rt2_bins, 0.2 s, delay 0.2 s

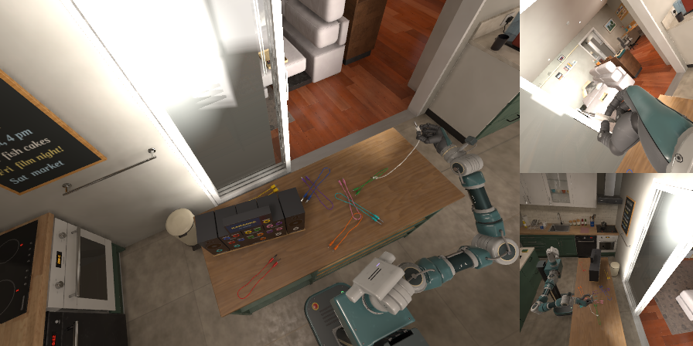R 514 -523 1368, 82 56 -12, 56 -83 -4, 2, tips 18 34 106, 18 57 108, 6 46 62, -10 43 56, -22 42 51. Base. Camera 100 246 2213, 53 -9 -84, -39 -91 -14

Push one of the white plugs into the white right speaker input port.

0 117 128 153 132 118 133 255 128 128 128 128 128 128 128 128 128 128 128 128 128 128 128 128 128 128
